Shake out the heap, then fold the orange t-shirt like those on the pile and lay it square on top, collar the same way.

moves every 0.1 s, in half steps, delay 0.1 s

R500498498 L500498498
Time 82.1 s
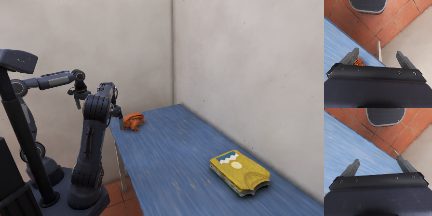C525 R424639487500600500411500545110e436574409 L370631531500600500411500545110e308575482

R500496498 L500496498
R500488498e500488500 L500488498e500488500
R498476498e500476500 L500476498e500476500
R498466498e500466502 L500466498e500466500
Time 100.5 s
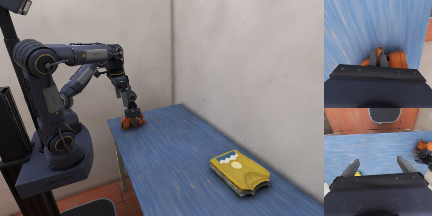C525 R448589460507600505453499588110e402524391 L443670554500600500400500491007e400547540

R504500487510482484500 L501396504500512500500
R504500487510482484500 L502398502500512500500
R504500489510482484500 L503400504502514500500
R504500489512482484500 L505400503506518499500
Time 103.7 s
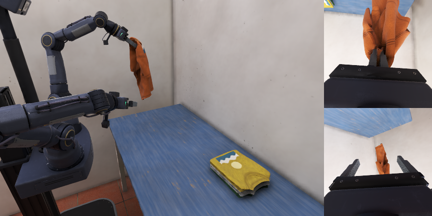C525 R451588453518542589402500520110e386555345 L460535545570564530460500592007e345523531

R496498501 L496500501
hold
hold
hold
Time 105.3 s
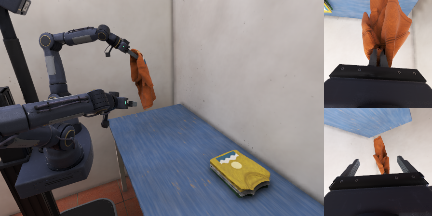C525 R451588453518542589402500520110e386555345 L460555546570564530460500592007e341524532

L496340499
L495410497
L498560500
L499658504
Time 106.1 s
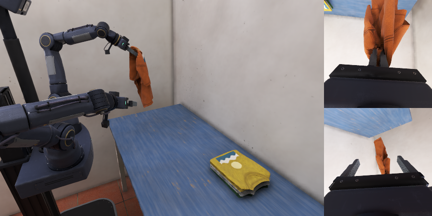C525 R451588453518542589402500520110e386555345 L459537545570564530460500592007e344523532

L498564500
L499658504
L496590503
L496442499
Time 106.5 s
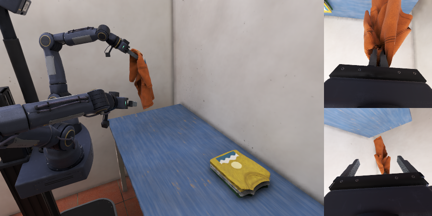C525 R451588453518542589402500520110e386555345 L460555546570564530460500592007e341524532

L498338498
L497374496
L498470498
L498518500
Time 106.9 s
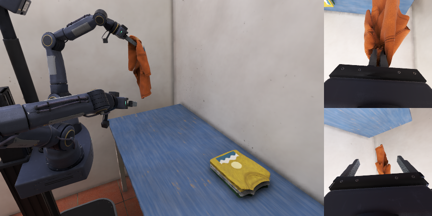C525 R451588452518542589402500520110e386555345 L460533545570565530460500592007e346523531

hold
hold
hold
hold
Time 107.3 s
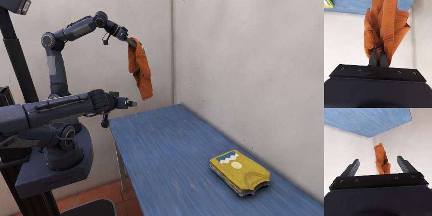C525 R451588453518542589402500520110e386555345 L460535545570564530460500592007e345523531

hold
hold
hold
hold
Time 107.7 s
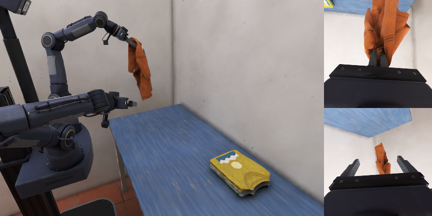C525 R451588453518542589402500520110e386555345 L459535545570564530460500592007e345523531

hold
hold
hold
hold
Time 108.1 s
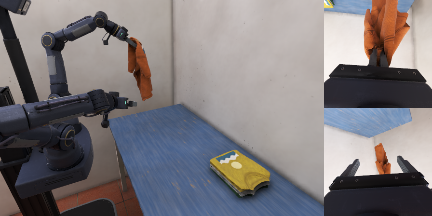C525 R451588453518542589402500520110e386555345 L460535545570564530460500592007e345523531

hold
hold
hold
hold
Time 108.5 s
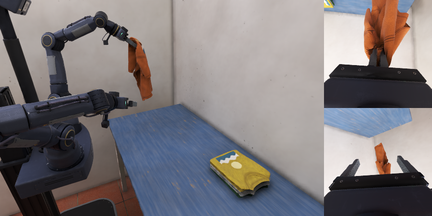C525 R451588453518542589402500520110e386555345 L460535545570564530460500592007e345523531

hold
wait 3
Re493494505
Re485478519
Re478464528
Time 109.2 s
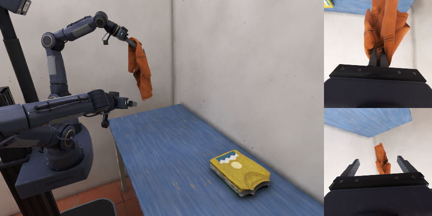C525 R451588453518542589402500520110e385553347 L460535545570564530460500592007e345524531

Re479460532
R496500501e479462534
Re479464536
Re482464537
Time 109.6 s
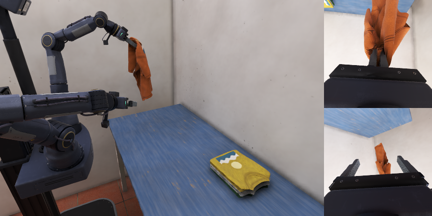C525 R451588453518542589402500520110e380545354 L459535545570564530460500592007e345524531

Re484464539
R498498500500500500460e486468539 L498500500
R504498510502502500460e497474531 L502504502
R510498525504502499460e517482520 L509510503
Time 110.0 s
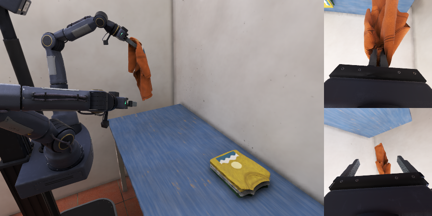C525 R451588453518542589402500520110e378538362 L460535545570564530460500592007e345523531

R517496546508502497460e539484516 L516520501500500502500
R526494563510504496470e556478523 L525530502
R530494572512506496500e563474537 L529534505498500502500
R530494576512506496500e561468551 L530534507
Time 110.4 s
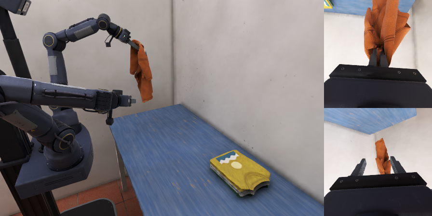C525 R456587464521537591403500522070e389534368 L464540546569565530460500592007e349523531

R528494576512506496500e554462572 L529534505498500502500
R528492576512508496500 L529534503
R530492572512508496500 L529532503498500502500
R532490572512506496500 L529532503498502502500
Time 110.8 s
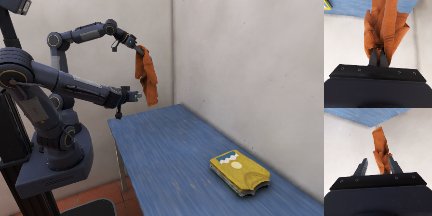C525 R463586480526529592404500527060e398525387 L471548547568567530460500592007e355523530

R532492574514506496500 L529532503
R530492574514506496500 L529534503500500502500
R530492574512506496500e518496613 L529534503
R530492572512506496500e513502605 L529532503498500502500
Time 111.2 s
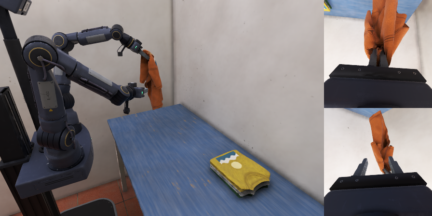C525 R470585496530520593405500531060e403521413 L478556548567569529460500592007e362524530

R528492573512508496500e514510599 L527532504498500502500
R530492572512508496500 L529532503498500502500
R526492563512506496500 L525528502
R520494547510504496500 L518522501500500502500
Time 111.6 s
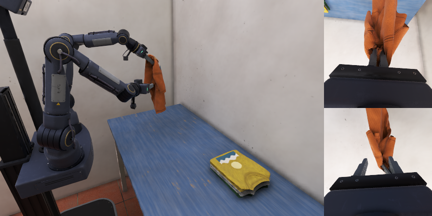C525 R477584512535512593407500536060e406524432 L485563549565570528460500592007e369526530

R510496527 L510510498
L504502497
hold
hold
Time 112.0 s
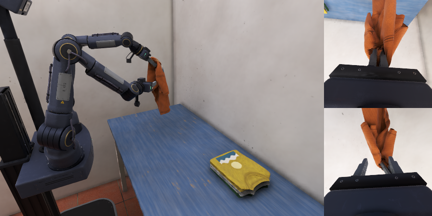C525 R479583518537509593407500537060e407525436 L487565549565571528460500592007e371526529

hold
hold
hold
hold
